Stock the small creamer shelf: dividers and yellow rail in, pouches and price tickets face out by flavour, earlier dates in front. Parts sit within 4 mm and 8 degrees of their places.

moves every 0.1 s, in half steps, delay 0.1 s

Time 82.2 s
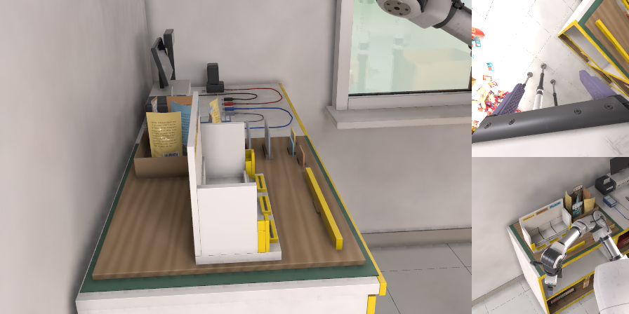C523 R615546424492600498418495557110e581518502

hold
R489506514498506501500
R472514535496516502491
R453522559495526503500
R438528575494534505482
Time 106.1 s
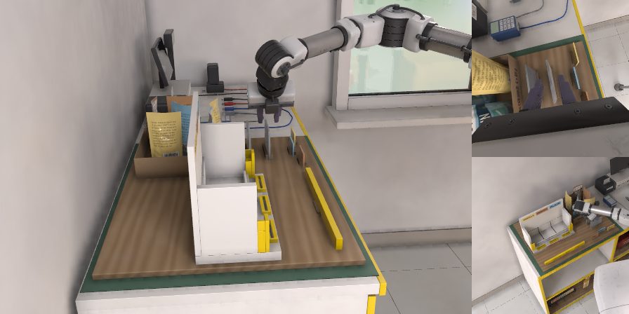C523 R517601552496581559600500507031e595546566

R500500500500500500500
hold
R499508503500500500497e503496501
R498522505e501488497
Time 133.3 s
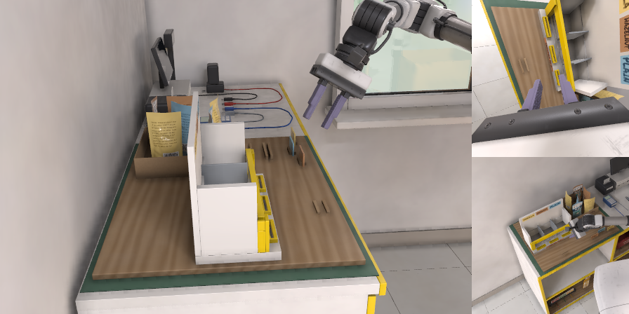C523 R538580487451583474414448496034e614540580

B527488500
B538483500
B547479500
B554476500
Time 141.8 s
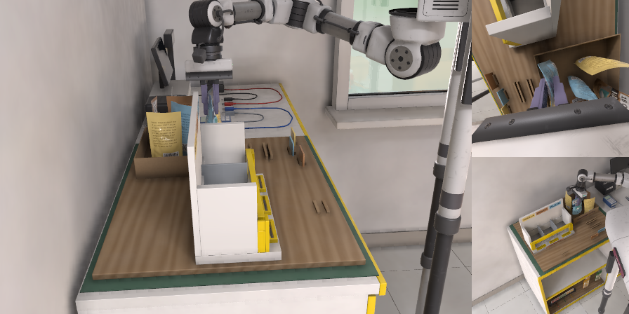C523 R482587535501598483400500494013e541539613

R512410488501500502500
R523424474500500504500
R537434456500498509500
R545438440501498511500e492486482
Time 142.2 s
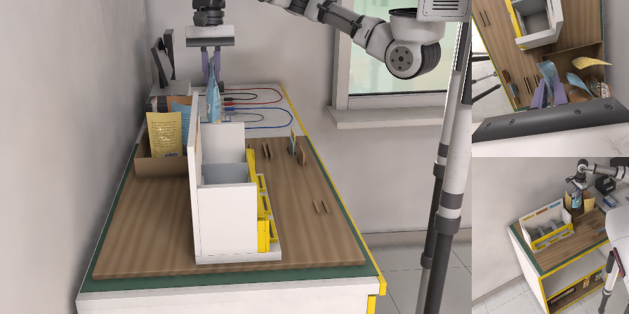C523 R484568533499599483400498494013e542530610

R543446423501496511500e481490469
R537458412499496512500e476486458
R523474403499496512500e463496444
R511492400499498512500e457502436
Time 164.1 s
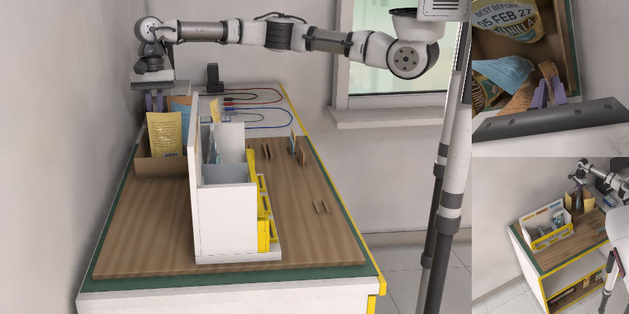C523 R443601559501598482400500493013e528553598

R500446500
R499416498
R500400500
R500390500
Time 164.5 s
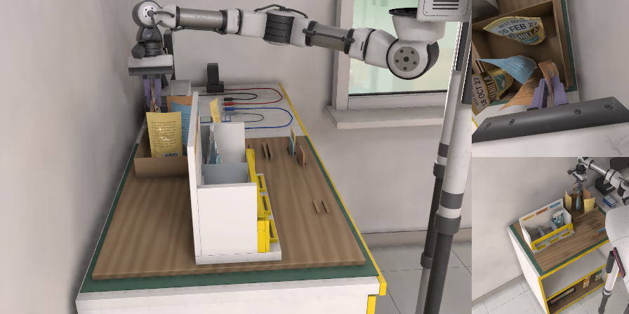C523 R443589559501598482400500493013e527549597

R502388499
R505398496
R512414492
R535436481501500502497
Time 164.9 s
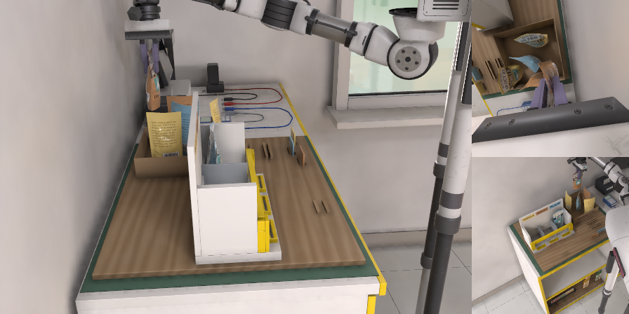C523 R443567559501598482400500493013e527537590

R564456466502498504500
R584470452500498504500
R590478443500498504500
R592484437500500504500
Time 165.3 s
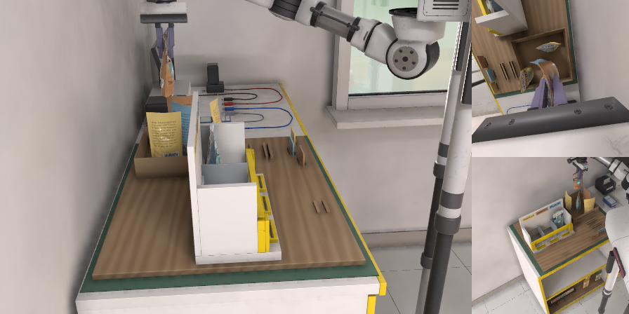C523 R457558551498599483400497492012e533532598

R590488432500500504500
R586490429498498505500
R584492424
R579494419499498503500
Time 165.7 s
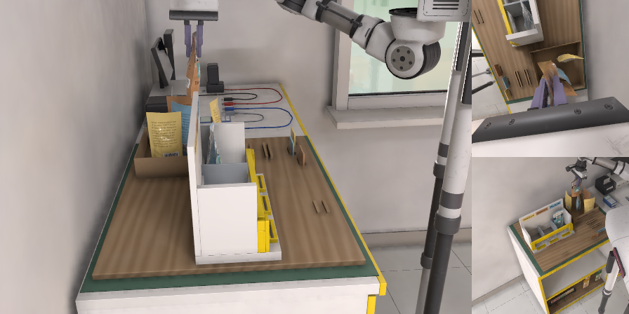C523 R475555537494598483401493491012e539529606

R574496413500498504500
R568496409499498507500
R560496406498498505500
R551498401498500505500e467502453
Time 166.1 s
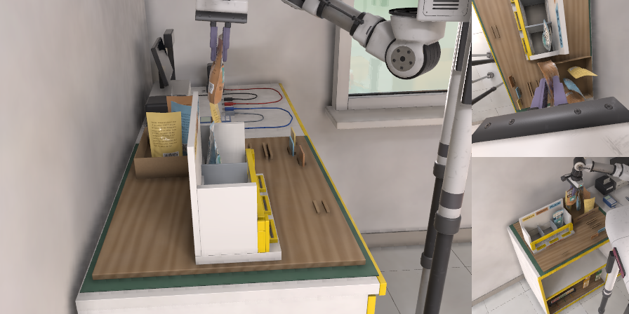C523 R490555519490598483401489490012e540525605

R542500395500500504500e456514439
R529504392500498504500e457504427
R516506391498498505500e465492419
R501508389498498505500e458510409
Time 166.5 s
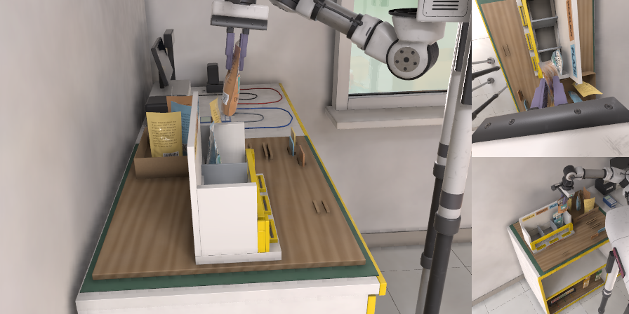C523 R498555497487598483402485489012e533525592

R487512391498498505500e457522403
R471520399500498504500e468516407
R465528415500500504500e478512420
R472544445500500504500
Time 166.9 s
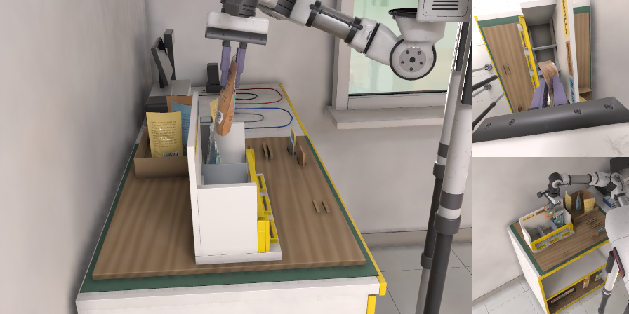C523 R495558476485597482402483488012e525527573

R481562473
R490578493
R496586502
R499590503
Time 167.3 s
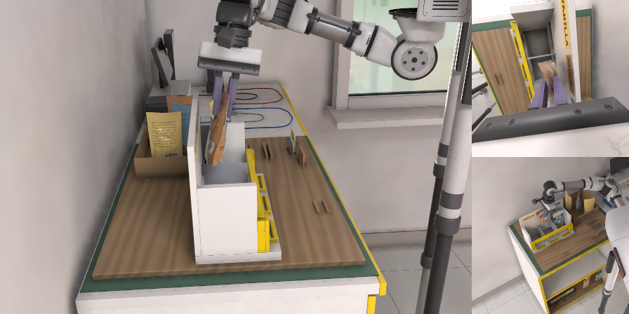C523 R492574470483597482402481488012e522535567

R501588502
R500578500
R500562500
R500534500
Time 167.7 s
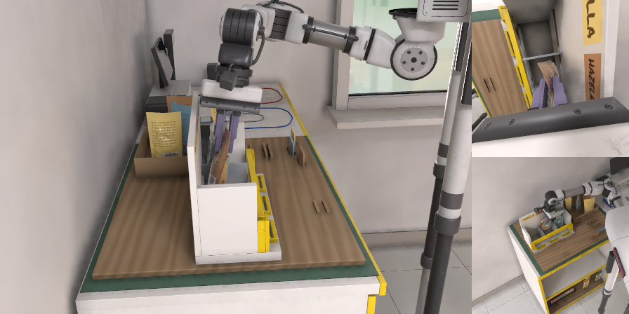C523 R492589470483597482403481488012e520541569

hold
R501500502
hold
hold
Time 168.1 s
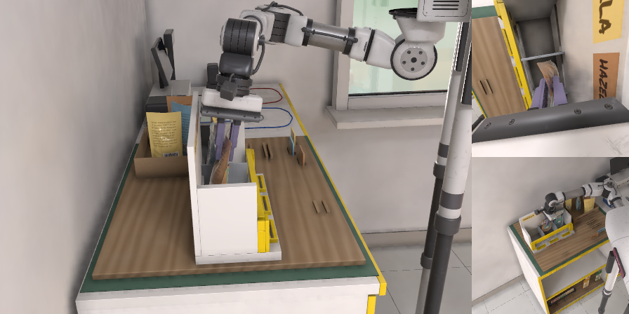C523 R492592470483597482403481488012e520543569

hold
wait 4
R502512499496500502500
R502522499
R500528500496500502500
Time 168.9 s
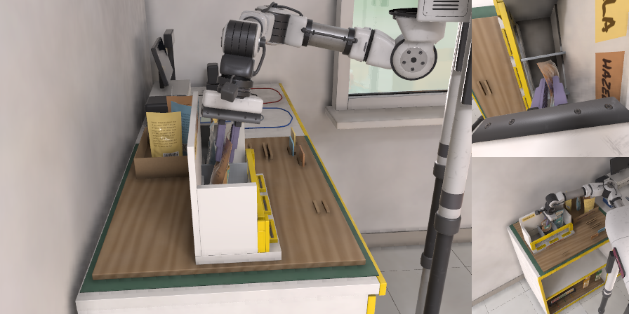C523 R492594470483597481403480489012e520543570

R500522500
R502514499
hold
hold
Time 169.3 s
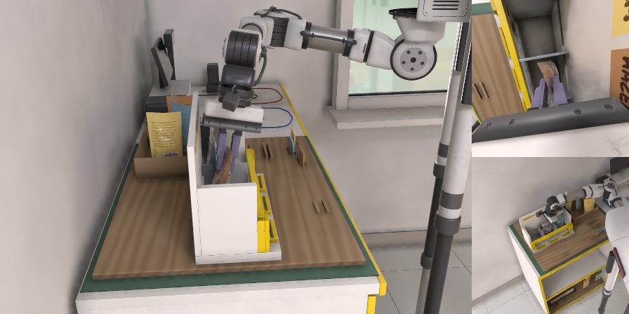C523 R492598470482596480403480489012e519546571

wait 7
R500500500500500500515
hold
hold
hold
hold
hold
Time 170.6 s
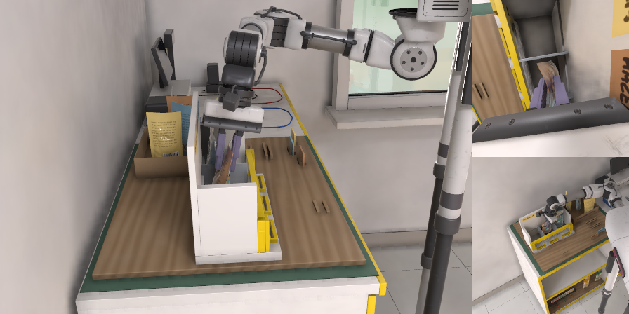C523 R492598470482596480403480489027e519546571

hold
hold
hold
hold
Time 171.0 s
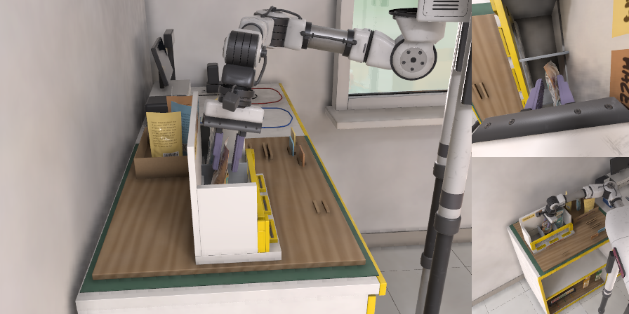C523 R492598470482596480403480489027e519546571

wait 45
R491488500499500507500
R482478499498500514500
R479470499499500516500
R480468500501500511500
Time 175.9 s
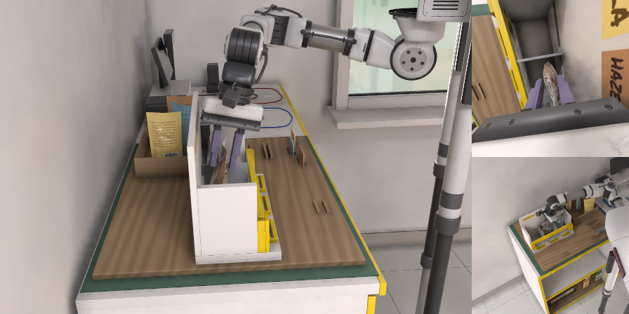C523 R490595470478595479404475489027e520544572

R484464499501500506500
R487458500
R493446499
R498438505
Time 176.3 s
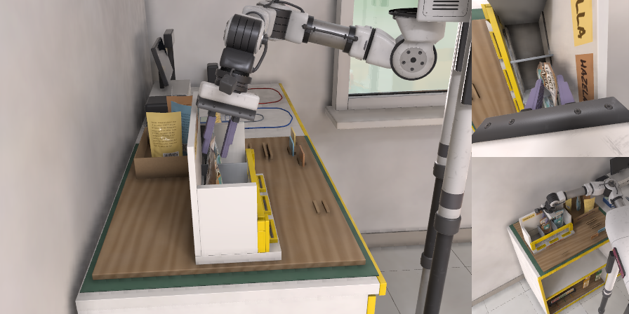C523 R487587470472594479405470489027e521539571

R502442528498502501500
R503454558497504503503
R505470586496506506500
R505482601494508507500e533500599
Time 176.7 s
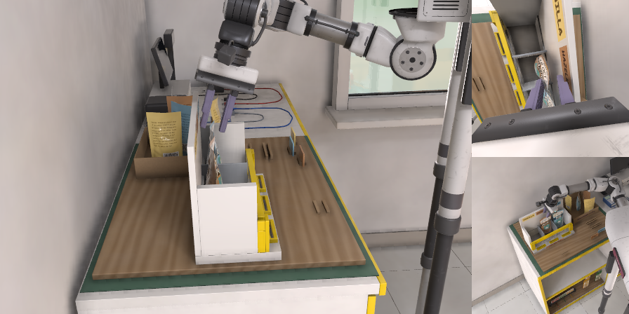C523 R487576475471593478406468490027e523535576

R506490608494508507500e538512606
R507496609494508507504
R507500609497508508500
R507502609497508508500
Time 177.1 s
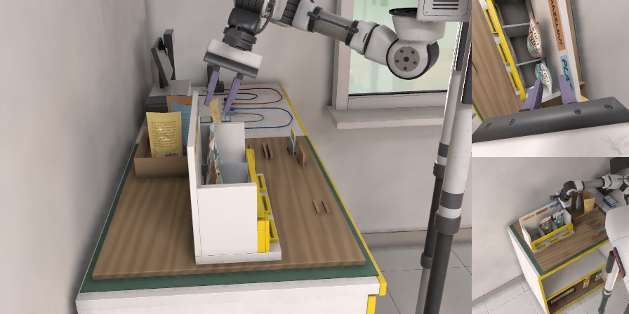C523 R488574497465590476407463497031e531536598

R507504609495508509500
R505506610494508507500
R505508610496508506500
R504508608497508508503
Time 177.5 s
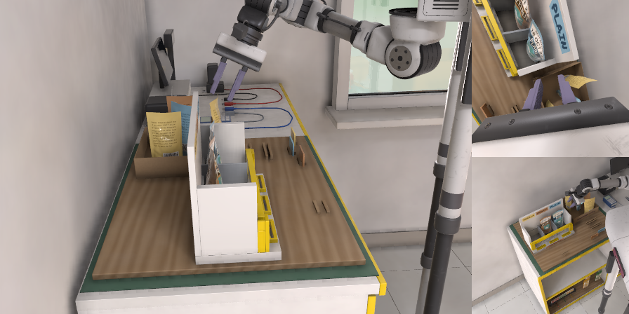C523 R489574520457587476410457504031e545541618

R502510609495508509500e583546570
R500512610497508508500
R497516607497508508500
R492516601496506506500
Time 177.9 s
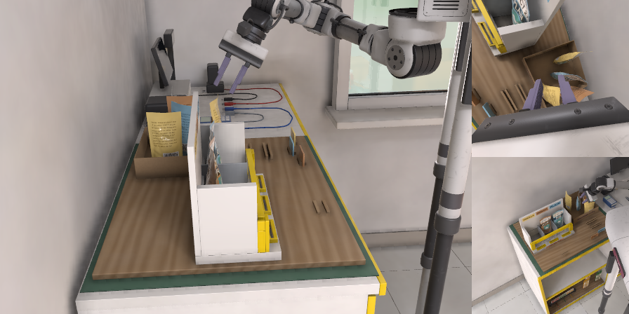C523 R489576543451584476413452510031e563549634

R486520579497504503500
R482520557499504503500
R488514527
hold
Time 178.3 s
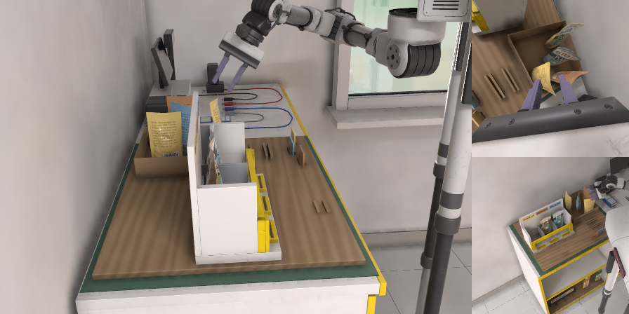C523 R486580561447581476415449515034e576558641

R500500500
hold
hold
R497502497500500491500
R494506496500502480500
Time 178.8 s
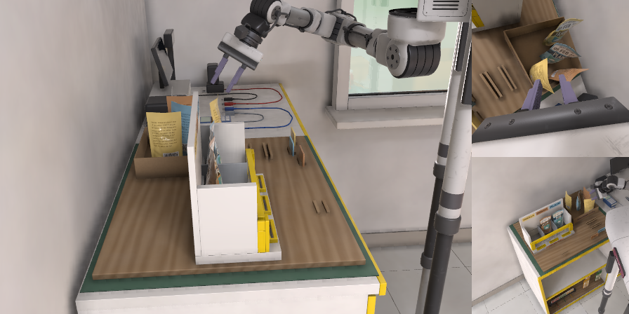C523 R486581562447581476415449515034e575557640

R493510494497502470500
R493512494497502464500
R491510495498502461500
R491510495499502461500
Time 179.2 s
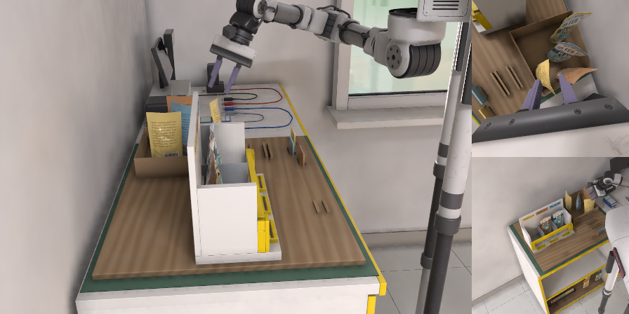C523 R485582561463590475407466516034e568554637

R493510494498502463500
R493512494497502466500
R494526496499500474500
R497542497501500482497
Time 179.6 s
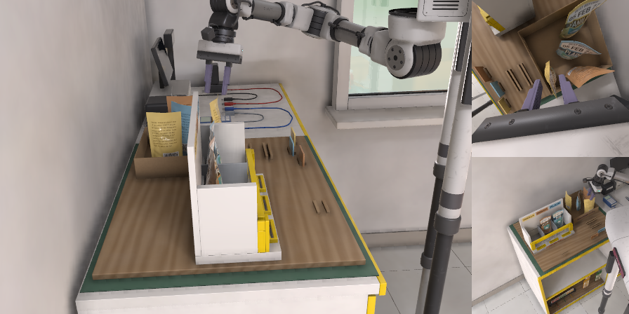C523 R483585560488596475402492518034e558551631

R497556499
R500562500
R501556502
R500542500
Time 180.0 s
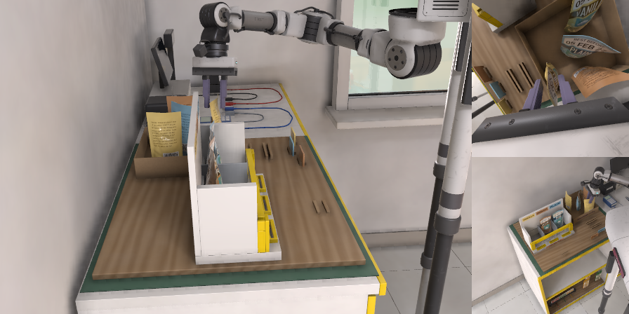C523 R482595559496597475402500518031e555555629

R498524501
hold
hold
R500500500500500500497
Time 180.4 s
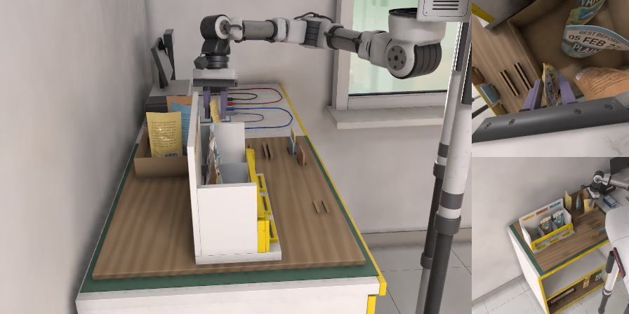C523 R482601559495597475402500518031e555558630

hold
hold
hold
R500500500500500500497
hold
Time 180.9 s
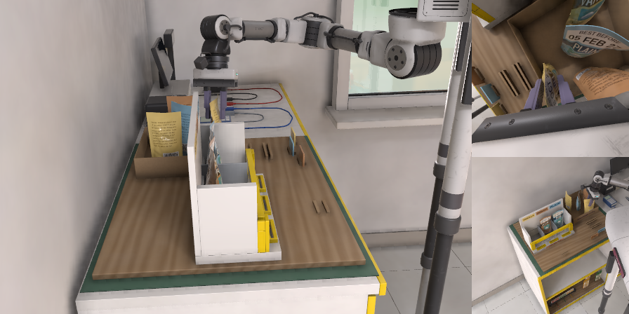C523 R482601559495597475402500518025e555558630

R500500500500500500497
hold
R500500500500500500497
hold
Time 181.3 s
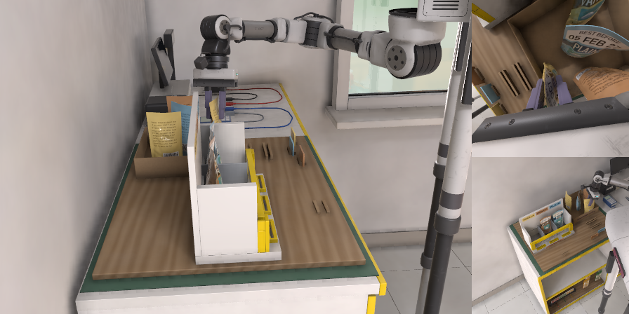C523 R482601559495597475402500518021e555558630

R500500500500500500497
hold
R500500500500500500497
hold
R500500500500500500497
hold
R500500500500500500497
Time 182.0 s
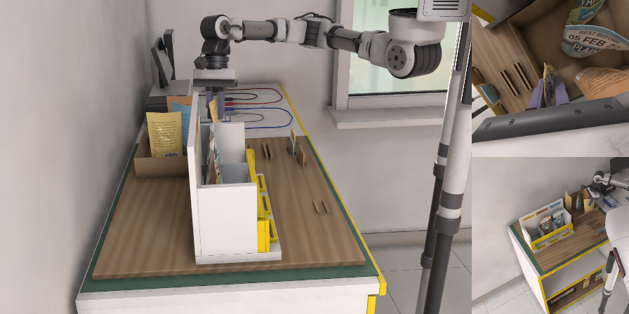C523 R482601559495597475402500518015e555558630

hold
hold
R500500500500500500497
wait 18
R500474500
R500444500500502500500
R501412497500508500500
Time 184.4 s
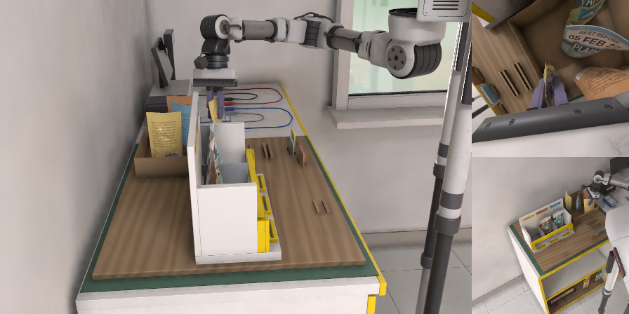C523 R482598559495597475402500518014e555556630

R504396494499518498500
R512392479499536498500
R524398462499552498500
R533412443498560496500
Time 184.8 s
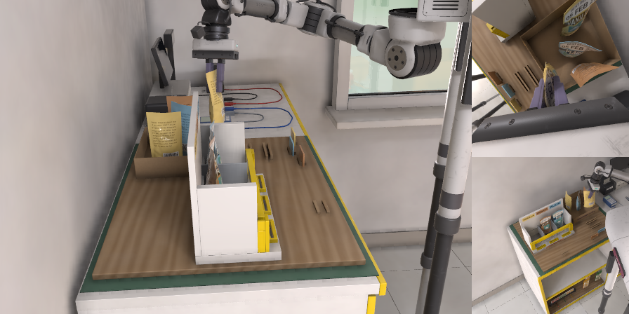C523 R483580557493597475405501531014e555546628

R538426430497562497500e501434478
R537444419497564497500
R536456415497564497500e484448466
R534464412497564497500e463476458
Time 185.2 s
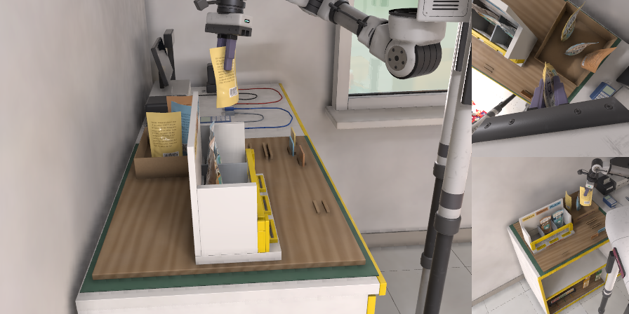C523 R491564544484596479428503569014e556531624

R530472413495564498500e451490452
R525478411495564498500e447490443
R523478412496564500500e445486433
R520482409496564500500e447480423
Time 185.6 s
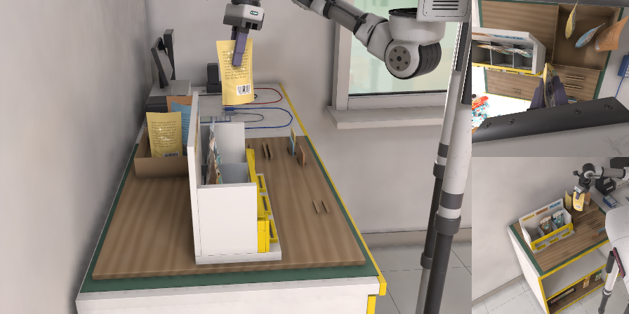C523 R498558526478596485466507594014e547527614

R515486409496564500500e450476415
R512490411496564500500e453476409
R509492410495562503500e455482402
R506494409495562503497e460484395
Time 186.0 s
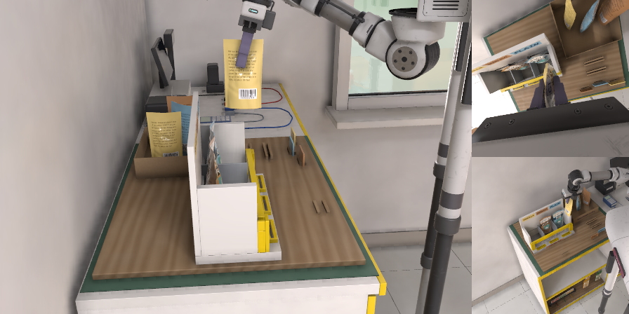C523 R502555504473596495516510598014e534521591

R504496408495564503500e471476390
R498498406495564504500e474486382
R496498405495564504500e476498377
R492502402497564503500e485500372
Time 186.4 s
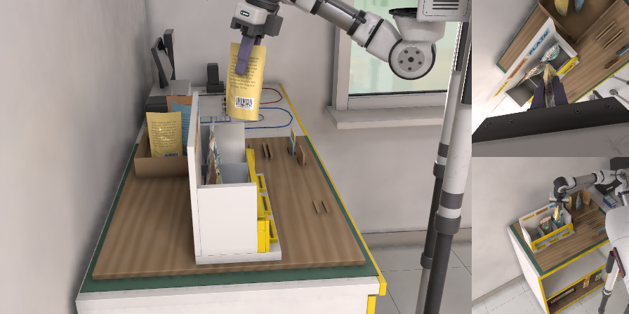C523 R502554485470595505557514581013e528519567

R488504402497564503500
R483506398496562506500
R476510396496562506500
R471518399498560505500
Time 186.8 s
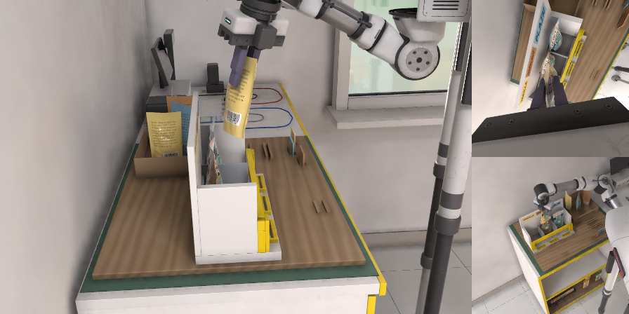C523 R500555467473595515584516552013e528518546

R468528407498554505500
R473544433498540505500
R483560464499524503500
R490578487499512503500
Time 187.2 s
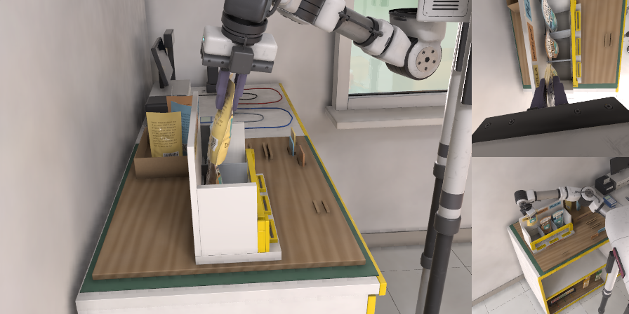C523 R495560448478595524597519517013e534524519

R495590498
R498596501
R498592501
R500582500
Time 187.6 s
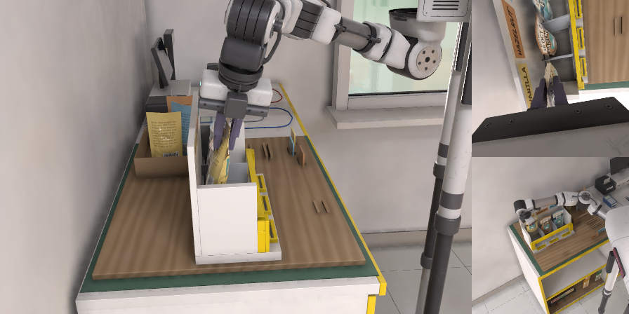C523 R494581446478594525597520511013e529534519

R500564500
R500536500
hold
hold
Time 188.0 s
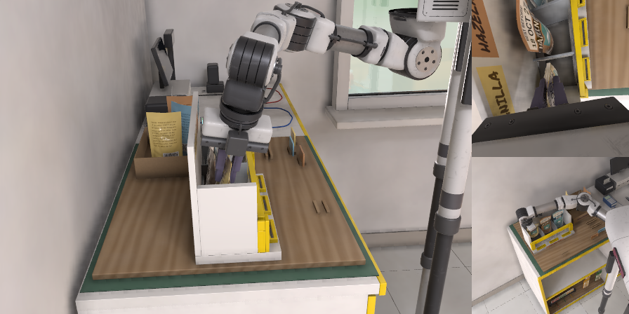C523 R493592446478594525597520511013e527538520

hold
R500500500
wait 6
R500502500
R501512502499500498500
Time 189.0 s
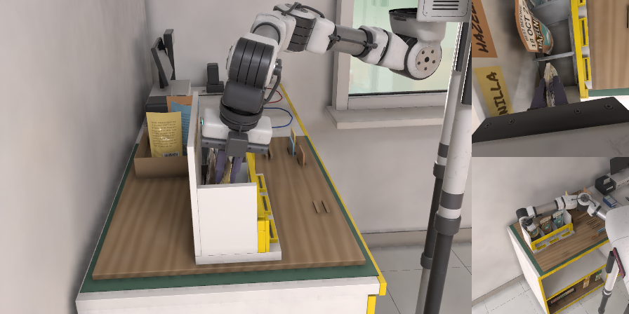C523 R493592446478594524597520511013e527538520

R502524504
R502528504
R501526502
R500514500
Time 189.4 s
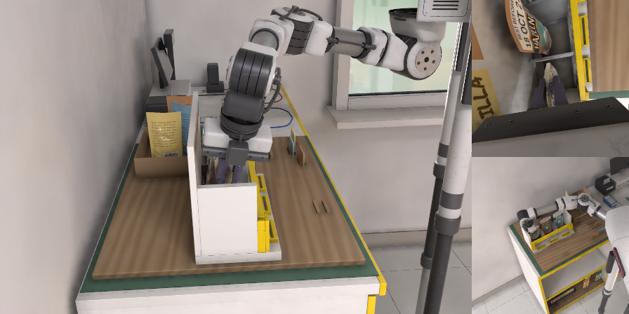C523 R494597447479595524598519511013e526540521

hold
R500500500
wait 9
R500500500500500500514
hold
hold
hold
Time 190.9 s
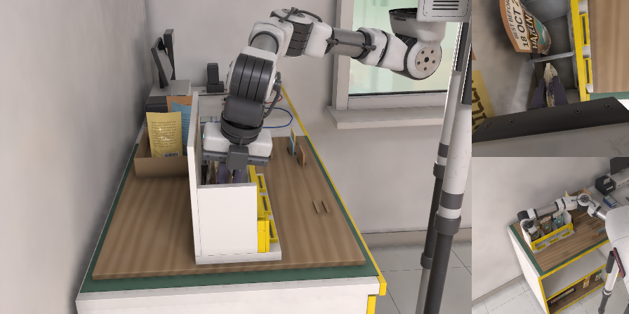C523 R494598447479595524598519511015e526541521

hold
hold
hold
hold
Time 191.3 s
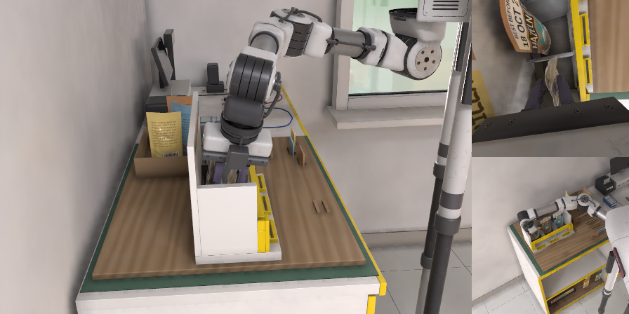C523 R494598447479595524598519511027e526541521

hold
hold
hold
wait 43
R491488500499500507500
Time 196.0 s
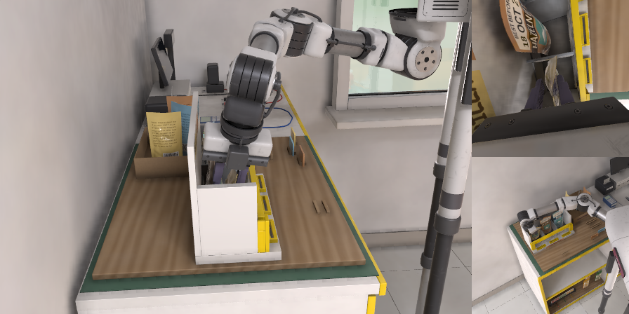C523 R494598447479595524598519511027e526541521

R484476499499500516500
R479468499499500516500
R481468498499500512500
R482464499
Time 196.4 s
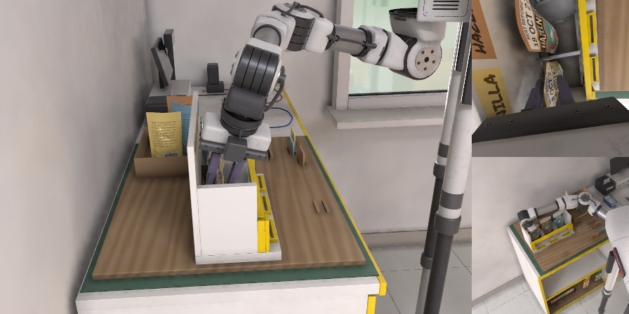C523 R491593446471593523595528511027e527538522

R487456500
R494444501500496500500
R499438503499488498500
R503442521497472495500
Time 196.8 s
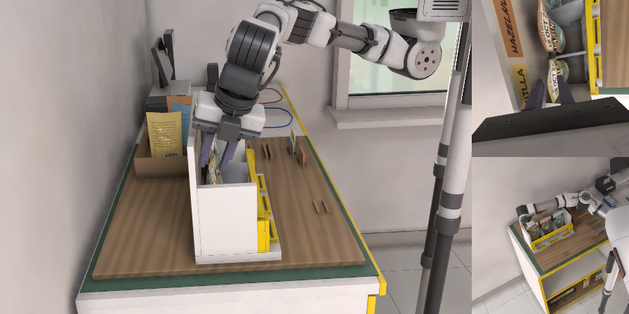C523 R488583446469592522595529513027e528534521

R506456541496456491500
R508470556497446488500
R508482560497442488503
R508490560499440487500
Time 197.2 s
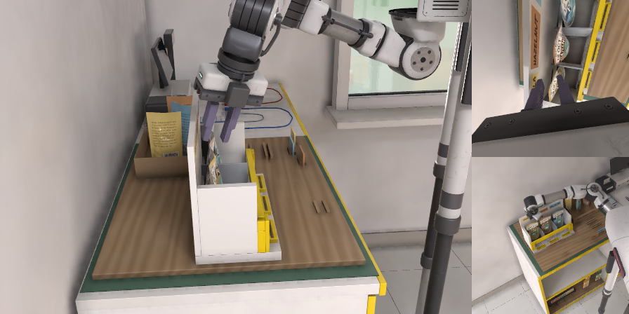C523 R490575455469595510588524542027e526528535

R506494561500440487500
R505496559501442484500
R505498557502442486500
R505498557503440488500
